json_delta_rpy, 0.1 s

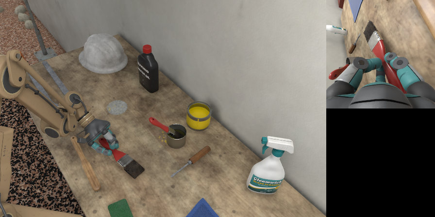R 429 -188 68, -34 -72 -60, 26 55 -80, 13, tips 0 -8 112, 18 10 123, -19 11 122. Camera -186 -485 941, 69 12 -72, 16 -99 0

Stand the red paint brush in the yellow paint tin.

{"arm": {"grip": 0.00}}
